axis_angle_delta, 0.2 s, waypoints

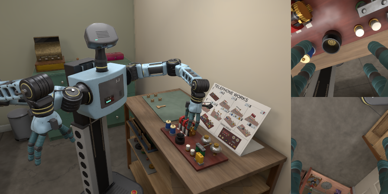R 250 -460 311, -1 1 -100, 0 100 1, 112, tips 19 -66 131, 19 66 131, -19 66 131, -19 -66 131. L 518 157 170, -13 -2 -99, 50 -87 -5, 74, tips 18 46 131, 19 -45 131, -19 -44 131, -19 44 131. Base. Camera 801 -739 735, -49 77 -41, 85 53 -1

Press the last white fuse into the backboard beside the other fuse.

right position: 0.0 0.0 0.0; rotation: -0.93 -0.35 0.09 0.1; thumb: 0.0 0.0 0.0; index: 0.0 0.0 0.0; middle: 0.0 0.0 0.0; ring: 0.0 0.0 0.0
left position: 0.2 4.0 4.0; rotation: 0.15 -0.21 0.97 11.7; gripper: 8.0; thumb: 0.0 0.2 0.0; index: 0.0 -0.3 0.0; middle: 0.0 -0.3 0.0; ring: 0.0 0.3 0.0
base: 0.0 0.0 0.0
